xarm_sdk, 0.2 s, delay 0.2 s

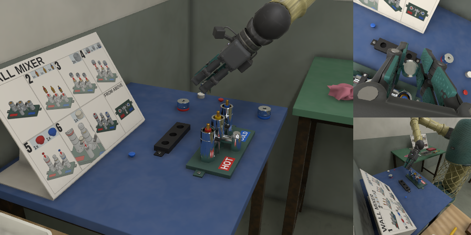R 832 55 1020, 66 24 -71, 33 -94 0, 27. Camera 335 876 1390, 52 -73 -45, -82 -58 -1
arm.set_servo_cartesian([832.1, 55.4, 1019.8, -179.8, -44.4, 19.4])
arm.set_gripper_position(202)

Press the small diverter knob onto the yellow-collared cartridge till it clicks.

arm.set_servo_cartesian([771.7, 96.7, 1010.6, -180.1, -44.3, 23.1])
arm.set_gripper_position(3)
